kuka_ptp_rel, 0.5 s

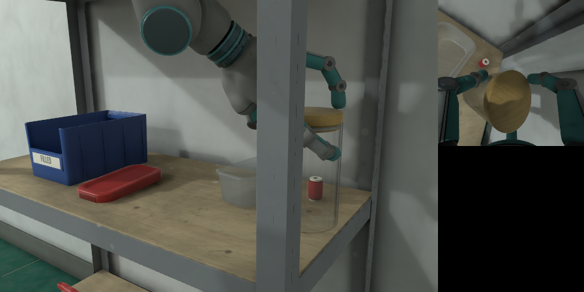R joints -10 35 44 75 -113 35 -152, 750 3 154, 65 -42 -64, -21 -90 39, 98, tips 0 -64 179, 42 25 177, -54 34 179. Camera 184 -218 265, 79 57 -23, 58 -81 -2

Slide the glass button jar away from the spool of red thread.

PTP_REL {A1 0.06, A2 -4.83, A3 2.70, A4 4.27, A5 -2.85, A6 0.85, A7 3.43}
GRIP(81.0)
SET_thumb({thumb_x 0.0, thumb_y 5.3, thumb_z -0.7})
SET_index({index_x -6.9, index_y -3.6, index_z -1.7})
SET_middle({middle_x 6.9, middle_y -3.9, middle_z -1.8})
